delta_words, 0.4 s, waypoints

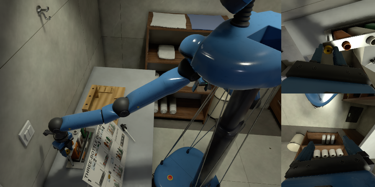R 473 1020 1179, -14 97 20, -97 -9 -22, 94. L -376 994 613, 0 100 0, 46 0 89, 36. Base. Camera 1979, 2 67 74, 100 -2 0

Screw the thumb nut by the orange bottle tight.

R right 0 L right 0 ccw 28
